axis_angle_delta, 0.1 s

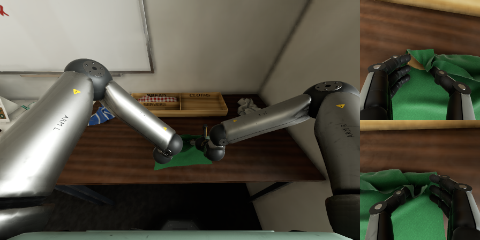R 531 -110 37, 70 8 -71, 12 -99 0, 36, tips 0 -28 145, 23 26 147, 0 26 147, -23 26 146. L 521 82 37, 70 8 -71, 11 -99 0, 37, tips 0 28 145, 23 -26 147, 0 -26 147, -23 -27 147. Base. Head 0 46. Camera 136 -1 613, 69 0 -72, 0 -100 0

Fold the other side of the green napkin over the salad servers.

right position: -1.4 -0.4 0.1; rotation: -0.49 -0.14 -0.86 0.1; gripper: 4.5; thumb: 0.0 -0.4 0.0; index: 0.0 0.4 0.0; middle: 0.0 0.4 0.0; ring: 0.0 0.5 0.0
left position: -1.5 0.1 0.1; gripper: 4.5; thumb: 0.0 0.4 0.0; index: 0.0 -0.4 0.0; middle: 0.0 -0.4 0.0; ring: 0.0 -0.4 0.0
base: 0.0 0.0 0.0
